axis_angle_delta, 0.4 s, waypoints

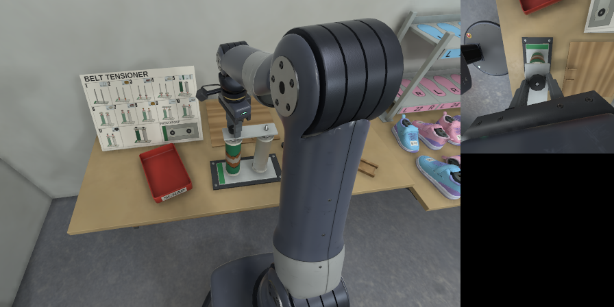R 502 64 240, 0 -1 -100, 95 31 0, 38. Base. Head -8 51. Camera 16 143 729, 62 -9 -78, -14 -99 0

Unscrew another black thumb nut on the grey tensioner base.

position: -0.1 0.0 0.1; rotation: 0.00 -0.01 -1.00 53.9
base: 0.0 0.0 0.0
head: -0.1 -0.1
